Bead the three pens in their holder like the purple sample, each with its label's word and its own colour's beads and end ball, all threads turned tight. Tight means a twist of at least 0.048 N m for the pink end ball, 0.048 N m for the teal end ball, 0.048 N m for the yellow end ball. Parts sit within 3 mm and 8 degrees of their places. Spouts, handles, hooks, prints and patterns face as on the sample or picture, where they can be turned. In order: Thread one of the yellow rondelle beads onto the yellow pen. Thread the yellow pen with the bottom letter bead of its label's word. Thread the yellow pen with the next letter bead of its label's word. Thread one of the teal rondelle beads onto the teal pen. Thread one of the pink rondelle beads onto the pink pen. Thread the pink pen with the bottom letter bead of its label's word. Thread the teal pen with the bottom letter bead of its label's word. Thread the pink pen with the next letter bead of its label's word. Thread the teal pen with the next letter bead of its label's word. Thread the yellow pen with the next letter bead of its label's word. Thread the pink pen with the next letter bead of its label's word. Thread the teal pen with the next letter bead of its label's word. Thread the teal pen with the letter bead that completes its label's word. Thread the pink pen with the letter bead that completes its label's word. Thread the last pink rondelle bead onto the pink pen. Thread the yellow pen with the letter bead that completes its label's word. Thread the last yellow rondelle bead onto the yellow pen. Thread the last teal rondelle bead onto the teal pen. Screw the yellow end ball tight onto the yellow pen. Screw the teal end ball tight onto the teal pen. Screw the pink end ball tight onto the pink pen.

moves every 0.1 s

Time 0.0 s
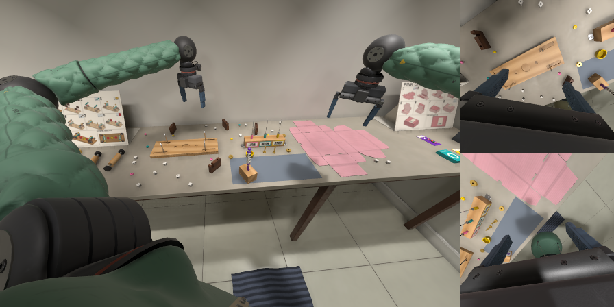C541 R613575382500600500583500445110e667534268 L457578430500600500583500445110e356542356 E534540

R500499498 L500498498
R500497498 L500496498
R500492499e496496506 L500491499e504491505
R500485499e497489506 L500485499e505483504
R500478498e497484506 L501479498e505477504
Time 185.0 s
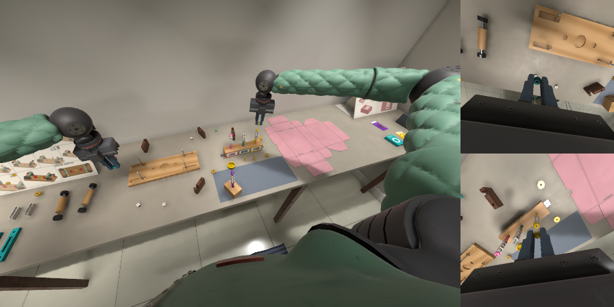C550 R539628409500600500599500486013e650552350 L388627339500600500595500530014e310556240 E483549

R499499499
L499499498
hold
hold
hold
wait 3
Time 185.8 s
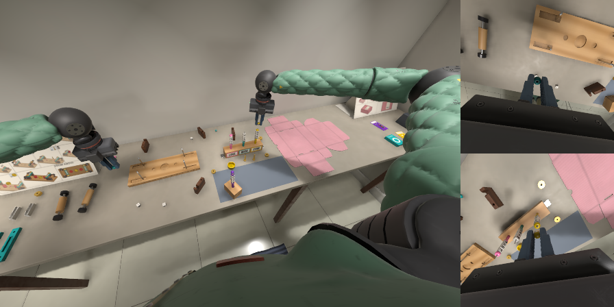C550 R539628409500600500599500486013e650552350 L387627338500600500595500530014e310556239 E483549

R500500499
R500502499
R500504499
R500504499
R500504499
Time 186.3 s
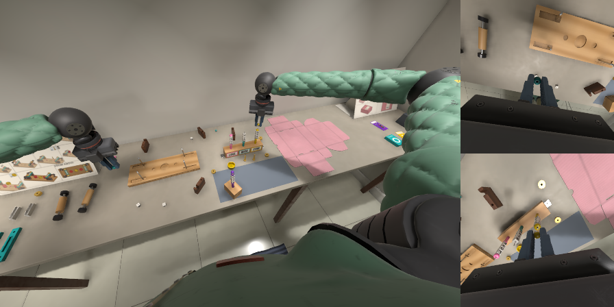C550 R539631409500600500599500486013e650553350 L387627338500600500595500530014e310556239 E483549

R500504500
R501505500
R501504499
R500504499
R500504499
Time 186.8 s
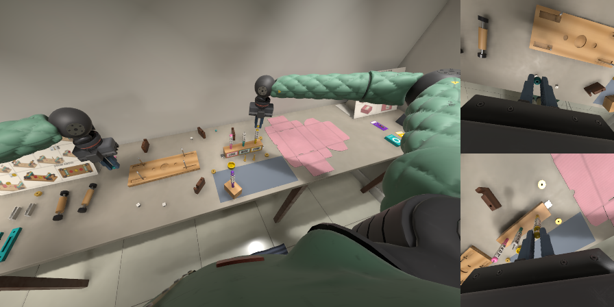C550 R539634409500600500599500486013e649554351 L387627338500600500595500530014e310556239 E483549

R500503499
R500501499
R500501498
R500501498
R500501499
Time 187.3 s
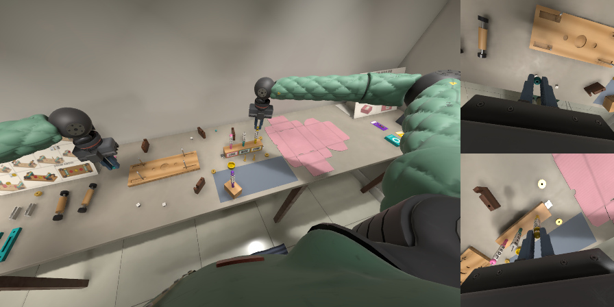C550 R539635409500600500599500486013e649555351 L387627338500600500595500530014e310556239 E483549

hold
R500499499
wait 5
R500499500500521501500
R500499500500543501500
R500499499501550500500
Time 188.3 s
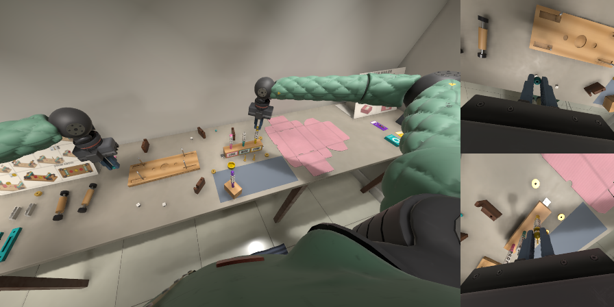C550 R539635409500600500590500456013e649556351 L387627338500600500595500530014e310556239 E483549

R500499498501551500500e497501503
R500499498500552501500
R500499499500552501500
R500499499500551500500e497503503
R500499499500551500500
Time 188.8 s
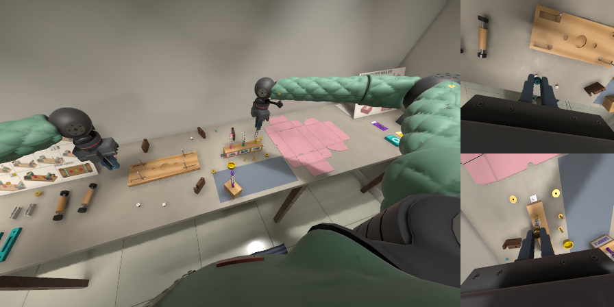C550 R539636409500600500514500401013e650557350 L387627338500600499595500530014e310556239 E483549

R500499499500552500500
R500499498500552501500e495503504
R500499498500551501500
R500499499500551500500
R500499499500551500500e494502505
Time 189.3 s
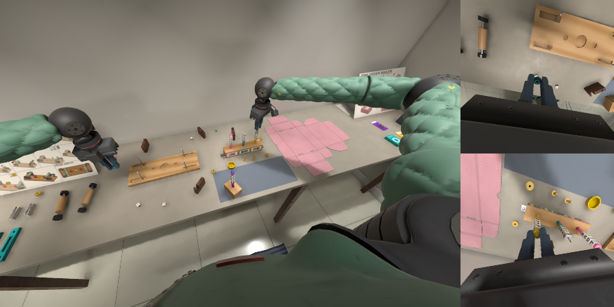C550 R539635409500600500425500434013e650558350 L387627338500600500595500530014e310556239 E483549

R500499499500551500500
R500499499500552501500
R500499499500552501500e495503504
R500499499500552500500
R500499499499553500500
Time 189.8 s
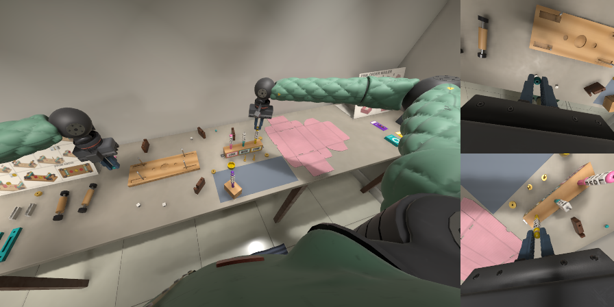C550 R539636409500600501403500525013e650559350 L387627338500600500595500530014e310556239 E483549

R500499499500552501500e495503504
R500499499500552501500
R500499499500551500500
R500499500500550500500
R500499499500550501500e495502504
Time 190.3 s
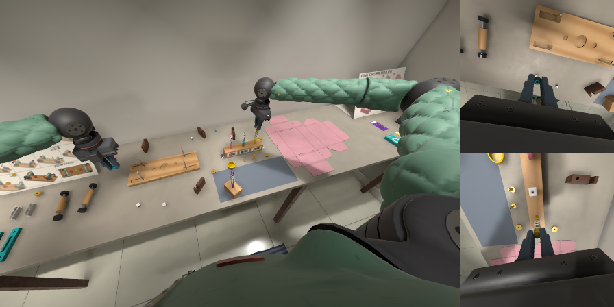C550 R539636409500600500468500595013e650560350 L387627338500600500595500530014e310556239 E483549

R500499499500547501500
R500499499500529500500
R500499499500511500500
hold
hold
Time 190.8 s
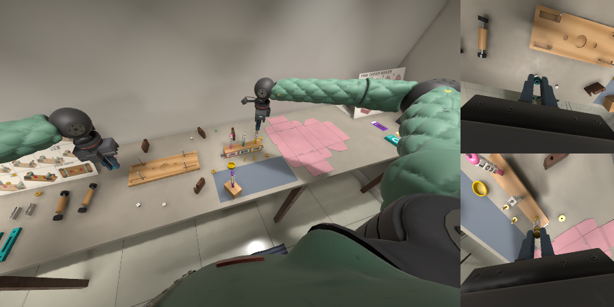C550 R539636409500600501513499599013e650560350 L387627338500600500595500530014e310556239 E483549

R500499499500476500510
R500499499500453500508e494500505
R501499499500446500500
R501498499500447500500e496498504
R501499498500446500500
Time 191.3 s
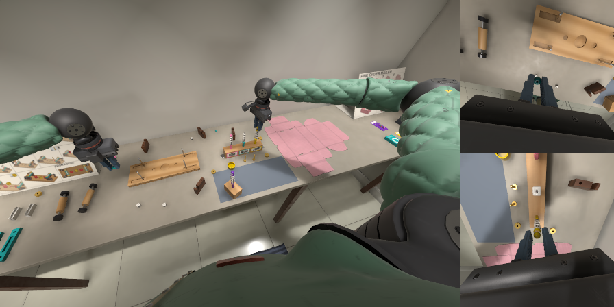C550 R539636409499600500442500581021e650560350 L387627338500600499595500530014e310556239 E483549

R500499498500445500500
R501498499501446500500e494498505
R501498499501445500500
R500498499500445500500
R500500499500444500500e494501505
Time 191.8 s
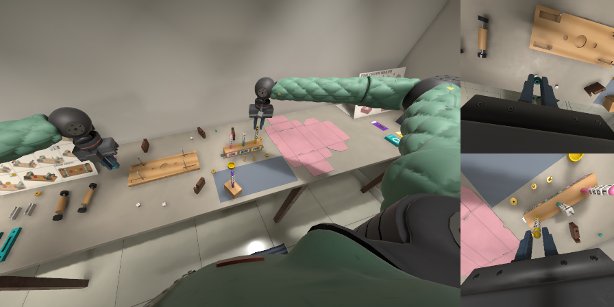C550 R539635409500600500400500490021e650558350 L387627338500600500595500530014e310556239 E483549

R500499499501446500500
R500498499501446500500e496498504
R501499499500445500500
R500498499500446500500
R500498499500446500500e496498504
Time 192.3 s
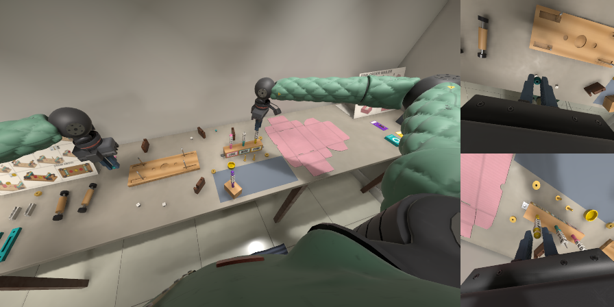C550 R539636409500600500458500409021e650558350 L387627338500600500595500530014e310556239 E483549

R500499499500446500500
R500498499500444500500
R500499499500445500500e495498505
R500498499501445500500
R500498499501446500500
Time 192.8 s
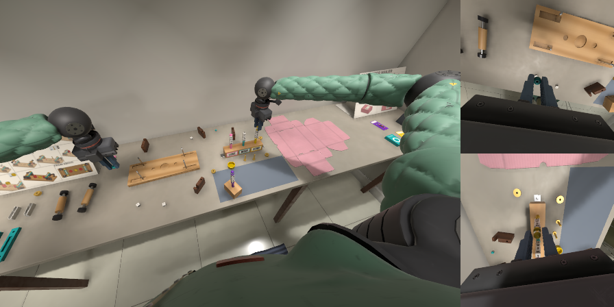C550 R539635409500600500557500418021e649555351 L387626338500600500595500530014e310556239 E483549

R501498499500446500500
R501499499500445500500e494499505
R500499499500446500500
R500498499500446500500
R500499499500445500500e493499506
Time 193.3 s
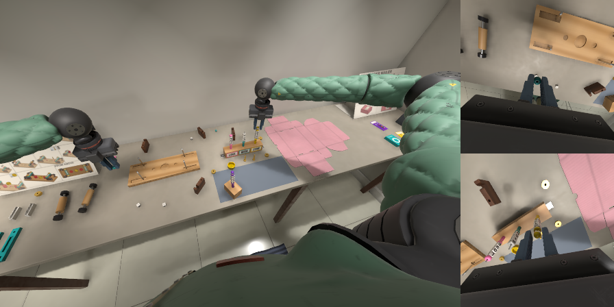C550 R539636409499600500600501507021e650556351 L387627338500600499595500530014e310556239 E483549

R500499499501445500500
R500498499501446500500
R501498498500453500488
R501499499500491500500e494500505
R500499499500532500500
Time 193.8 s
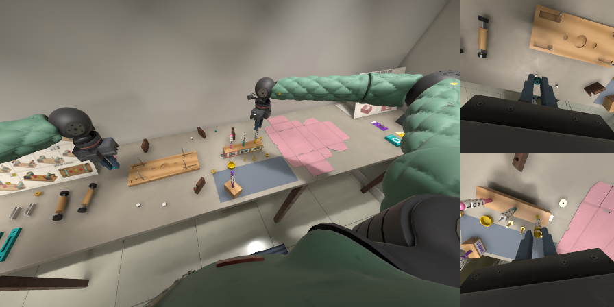C550 R539636409499600500569501572013e650555350 L387627338500600500595500530014e310556239 E483549

R500498499500551500500
R500499499500555500500e494503505
R500499499500555500494
R500498499500555500500
R500498499500554500500e496501504
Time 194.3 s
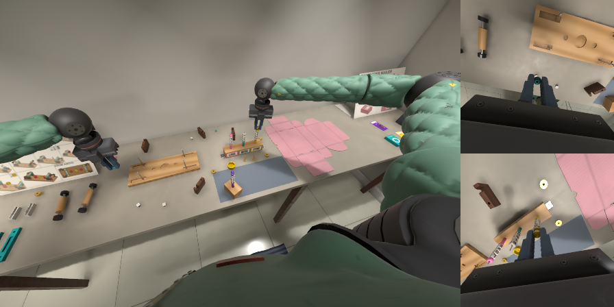C550 R539636409500600500598500481013e650556350 L387627338500600500595500530014e310556239 E483549

R500499499500555500500
R500499499500555500500
R500498499500555501500e495502504
R500498499500554501500
R500499499500556501500
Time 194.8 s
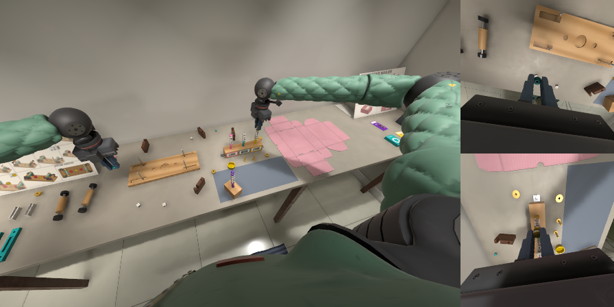C550 R539636409500600500534500406013e649556351 L387627338500600500595500530014e310556239 E483549

R500499499500555500500
R500499499500554500500e494502505
R500499499500555500500
R500498499500556500500
R500498499500554500500e497504503
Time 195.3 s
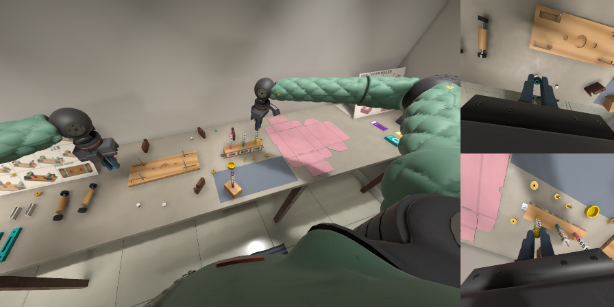C550 R539636409500600500435500424013e650558350 L387627338500600500595500530014e310556239 E483549

R500499499500554500500
R500499498500554500500e497502503
R500499498500555500500
R500498499500555500500
R500499499500555501500e495503504
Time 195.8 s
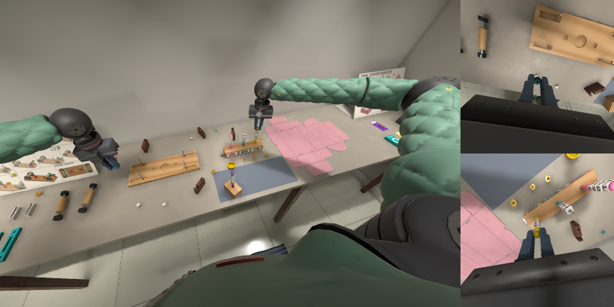C550 R539636409500600500401500517013e650559350 L387627338500600500595500530014e310556239 E483549

R500498499500555501500
R500498499500556500500
R500498499500555500500e495504504
R500499499500555500500
R500499499500555500500e494502505
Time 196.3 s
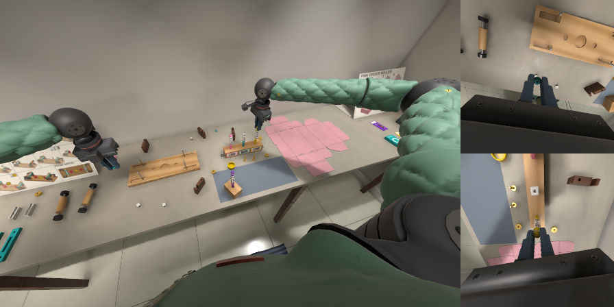C550 R539636409500600500465500594013e650560350 L387627338500600500595500530014e310556239 E483549

R500499499500550500500
R500498499500532501500
hold
hold
R500498499500500500500
hold
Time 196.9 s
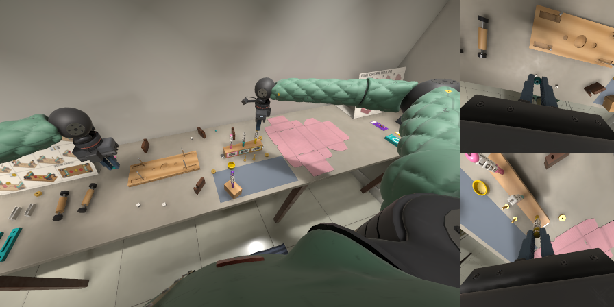C550 R539636409500600500513500599013e650560350 L387627338500600500595500530014e310556239 E483549

R500498499500496500510
R500498499500477500508
R500499499501457500500e494499505
R500499499501448500500
R500498499500445500500
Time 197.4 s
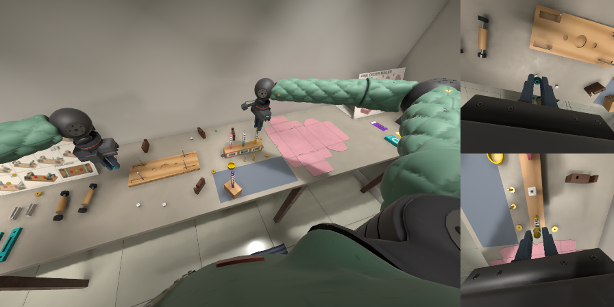C550 R539636409500600500451500587021e650560350 L387627338500600499595500530014e310556239 E483549

R500499499500445499500e495500505
R500499499500445500500
R500499499500446500500e496498504
R501498499500445500500
R500498499501445500500
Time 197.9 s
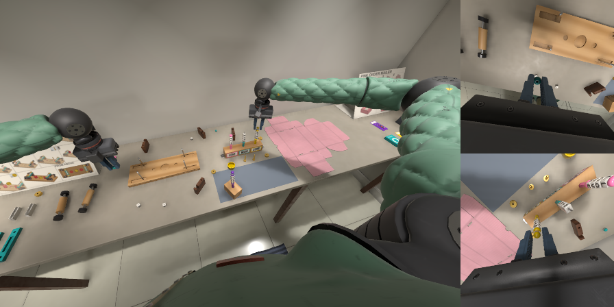C550 R539636409500600500400500502021e650559350 L387627338500600499595500530014e310556239 E483549

R500499499501446500500e496499504
R500498499500445500500
R500498499500446500500
R500499499500446500500e494500505
R501499499500445500500
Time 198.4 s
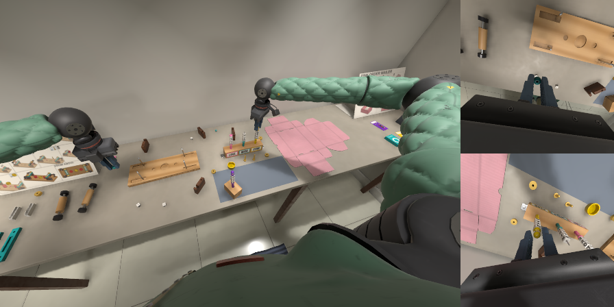C550 R539636409500600500448500414021e650558350 L387627338500600500595500530014e310556239 E483549

R500498499500446500500e496498504
R500499499500445500500
R500498499500446500500
R500499499500445500500e495499505 Le501502505
R500499499500446500500
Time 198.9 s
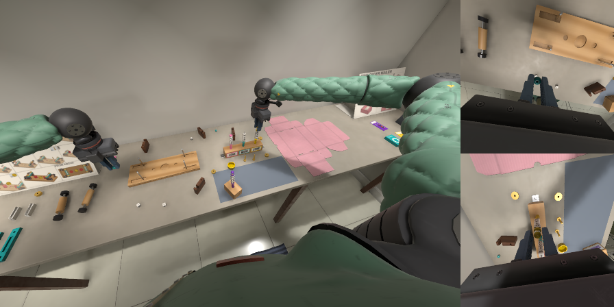C550 R539636409500600500547500412021e649557351 L387627338500600500595500530014e310556239 E483549

R500498499500445500500
R500498498500445500500e496498504
R501499498500445500500
R500498499500446500500
R500499499500445500500e496499504
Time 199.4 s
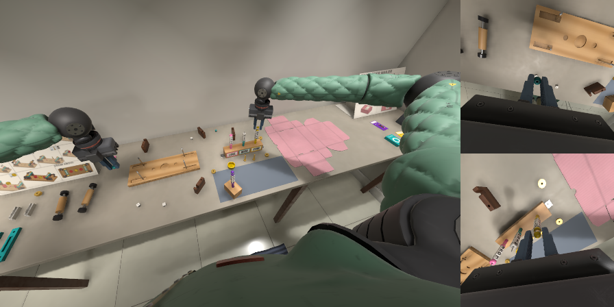C550 R539636409500600500600500496021e649556351 L387627338500600500595500530014e310556239 E483549

R500499499500445500500
R500498499500447500500
R501499499500446500500e494500505
R501498499501454500488
R500498499501492500500
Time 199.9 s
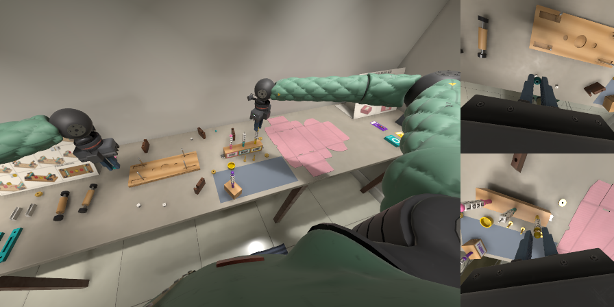C550 R539636409500600500566500576020e649555351 L387628338500600499595500530014e310556239 E483549

R500499499500533500500e494502505 Le501501506
R500499499500551500500
R500499499500554500500
R500499499500555500500e496501504
R500499499500555500490
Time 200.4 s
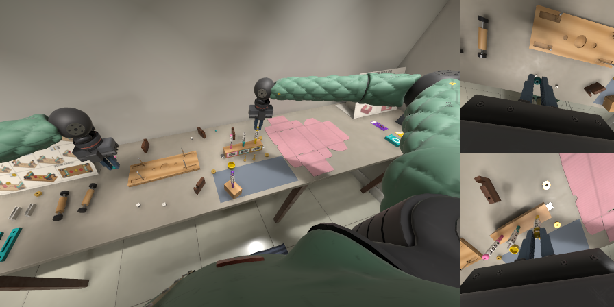C550 R539636409500600500600500490013e649555351 L387627338500600500595500530014e310555239 E483549

R500499499500555501500
R500499499500555501500
R500499499500556501500e495503504
R500499499500555500500 Le501504505
R500499499500554500500
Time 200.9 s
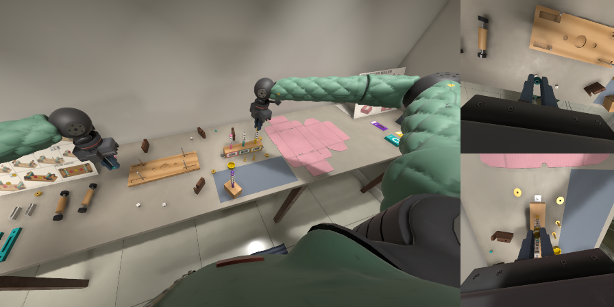C550 R539636409500600500542500409013e649556351 L387627338500600500595500530014e310555239 E483549

R500499499500555501500e495502504
R500499499500554501500
R500499499500554500500
R500499499500555500500
R500499499501554500500e497502503
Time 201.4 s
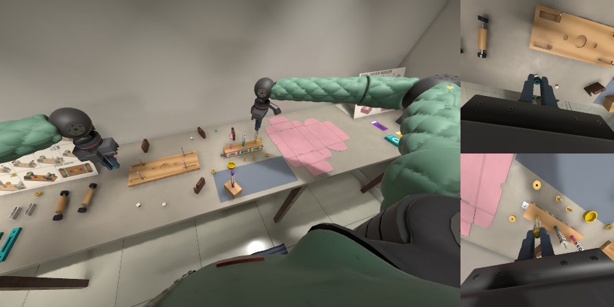C550 R539636409500600500443500418013e649558351 L387627338500600500595500530014e310556239 E483549

R500499499500554500500
R500499499500555500500
R500499499500554500500e495504504
R500499499500554500500
R500499499500555500500e496501504
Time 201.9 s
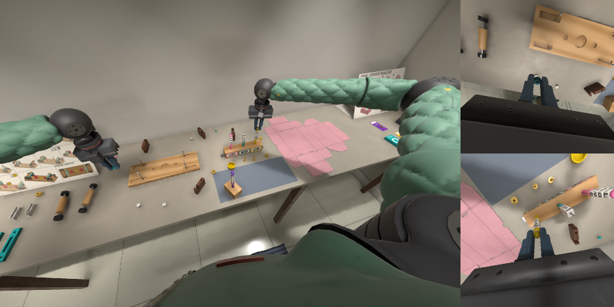C550 R539636409500600500400500508013e649559350 L387627338500600499595500530014e310556239 E483549

R500499499500555500500
R500499499500554500500
R500499499500555501500e496504503
R500499499501553501500
R500499499500554500500
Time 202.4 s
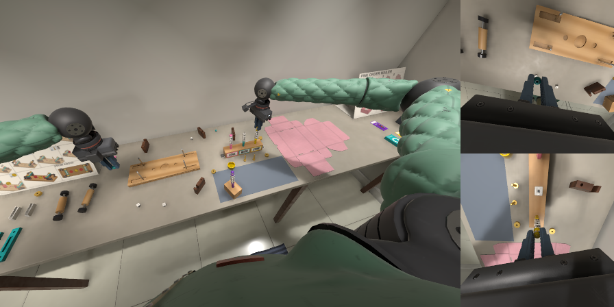C550 R539636409500600500455500590013e650560350 L387627338500600500595500530014e310556239 E483549

R500499499500555500500e494503505
R500499499500552500500
R500499499500532500500
hold
R500499499501502501500
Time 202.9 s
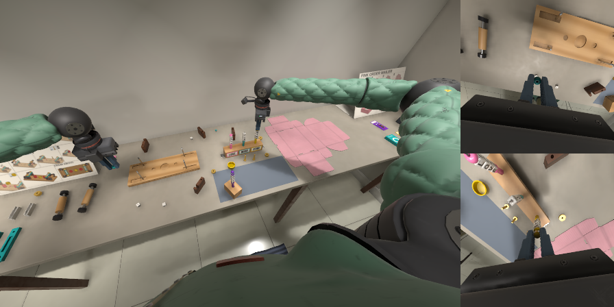C550 R539636409500600500514500599013e650560350 L387626338500600500595500530014e310555239 E483549

hold
R500499499500500500500
hold
R500499499500496500510
R500499499500477500508
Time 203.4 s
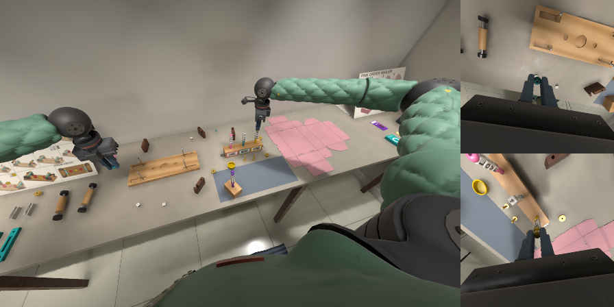C550 R539635409500600500508500600013e650560350 L387626338500600500595500530014e310555239 E483549

R500499499500456500500e496498504
R501499499500446500500
R501499499500446500500
R501499499500445500500e496498504
R500498499500445500500
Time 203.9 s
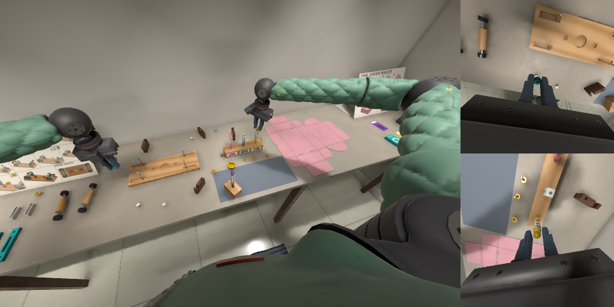C550 R539636409500600500420500560021e650559350 L387627338500600499595500530014e310556239 E483549

R500498499500446500500
R500498499500445500500
R500498499501446501500e495499504
R500498499500445501500
R501498499500445500500
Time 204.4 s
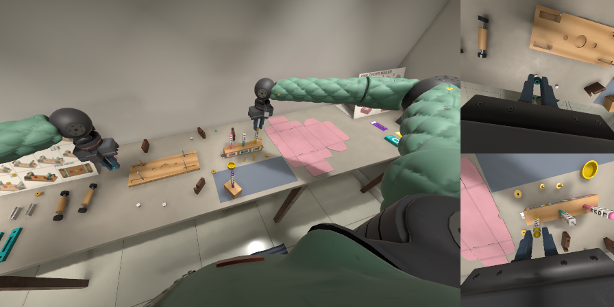C550 R539636409500600500408500460021e650559350 L387627338500600500595500530014e310556239 E483549

R500499499500446500500e495498505
R500499499500446500500
R500499499500445500500
R500498499500446500500e496498504
R500498499500446500500
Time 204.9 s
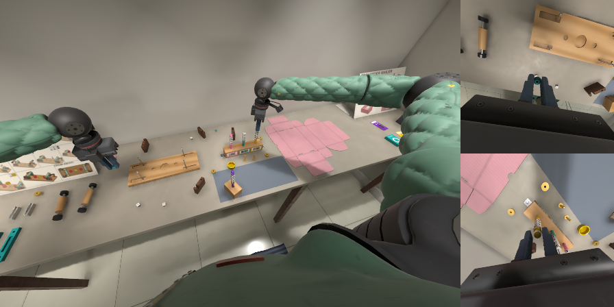C550 R539636409500600500487500401021e649557351 L387627338500600500595500530014e310556239 E483549

R500498499500446500500
R500500498500445500500e496499504
R500499499500446501500
R500498499500445500500
R501498499500445500500
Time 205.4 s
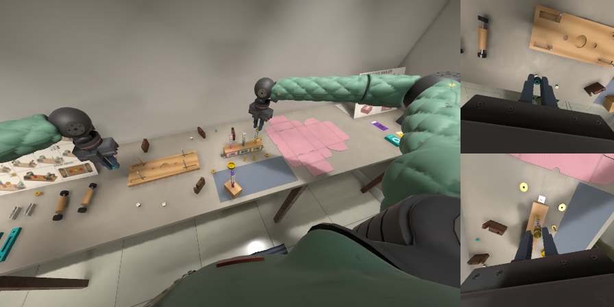C550 R539636409500600500579500438021e649556351 L387627338500600500595500530014e310556239 E483549

R500499499500445500500e496498504
R500499499500444500500
R500498499500446500500
R501499499500445500500e494500505
R500499499500453500488
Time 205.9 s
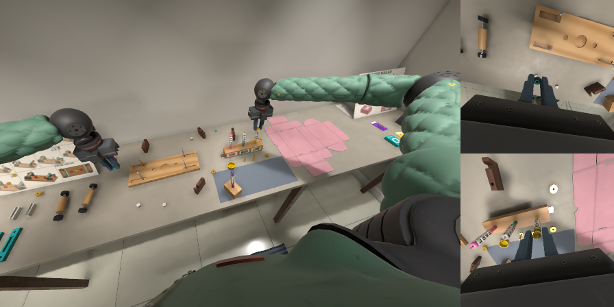C550 R539637409500600500593500536021e649556351 L387627338500600499595500530014e310556239 E483549

R500498499500491500500
R500498499500532500500
R501499499500552500500e495501504 Le501502506
R501499498500554500500
R500498499500555500500
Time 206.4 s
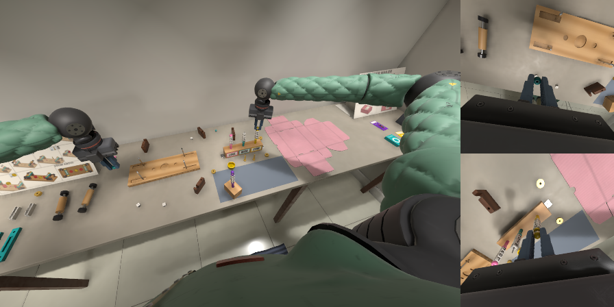C550 R539636409500600500596500470013e649556351 L387627338500600500595500530014e310555239 E483549

R500498499500555500490
R500499499500554500500e494502505
R500499499500555500500
R500498499500555500500
R500498499501555500500e495503504
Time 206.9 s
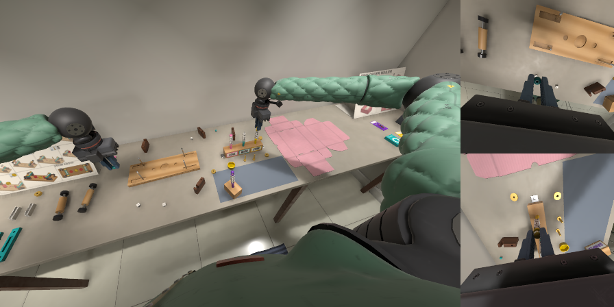C550 R539636409500600500523500403013e649557351 L387627338500600500595500530014e310555239 E483549

R500498499501555500500
R500498499500555500500
R500499499500555500500e496501504
R500499499500554500500
R500499499500556500500
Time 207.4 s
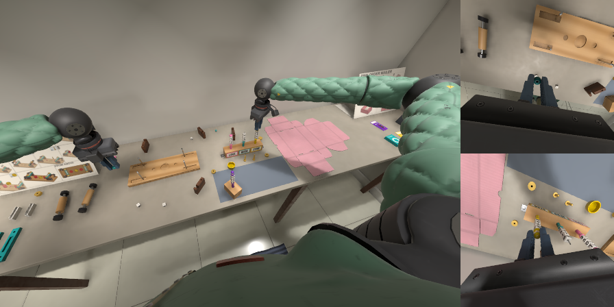C550 R539636409500600500428500431013e649557351 L387627338500600500595500530014e310555239 E483549

R500498499501556500500
R500498499501555500500e497502503
R500498499500555500500
R500499499500554500500
R500499499500554500500e494502505
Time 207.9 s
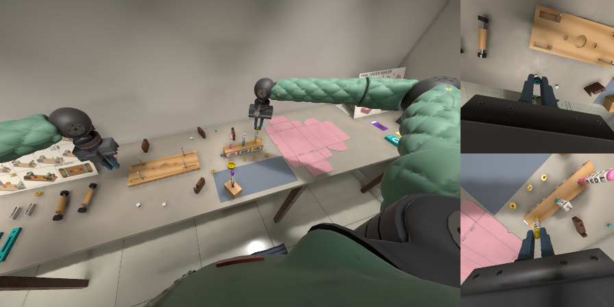C550 R539636409500600500404500527013e650559350 L387627338500600500595500530014e310555239 E483549

R500498499500554500500
R500498499500555500500
R500499499501555500500
R500499499501554500500e495503504
R500499499500554501500
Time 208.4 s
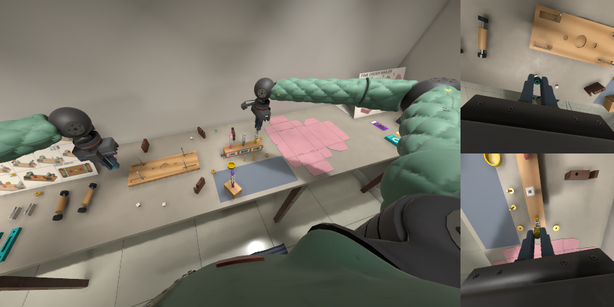C550 R539636409500600500475500597013e650560350 L387627338500600500595500530014e310555239 E483549

R500499499500551501500
R500499499500532500500e496500504
hold
hold
R501498499500500500500
R501498499500497500510
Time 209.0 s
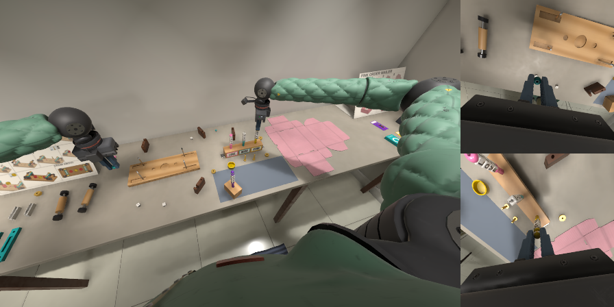C550 R539636409500600500513500599013e650560350 L387627338500600500595500530014e310555239 E483549

R500498499501477500508
R500499499501456500500
R501499499500448500500
R501499499500445500500e494498505
R500499499500444500500
